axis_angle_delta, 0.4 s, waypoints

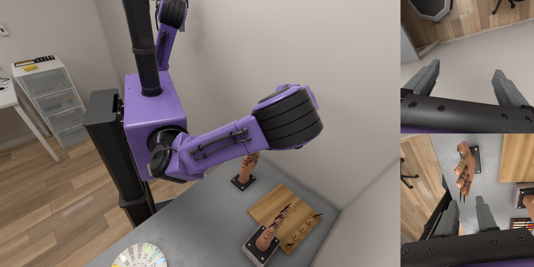R 431 -119 306, -21 8 -97, 40 -90 -16, 32. L 249 501 597, 0 0 -100, 0 100 0, 94. Base. Camera 45 -566 816, 22 72 -66, 96 -28 1

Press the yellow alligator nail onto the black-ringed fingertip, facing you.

right position: 10.6 -12.1 -7.9; rotation: -0.39 -0.80 -0.46 6.8
left position: 0.1 -0.1 0.0; rotation: 0.66 0.64 0.39 0.1
base: 0.0 0.0 0.0
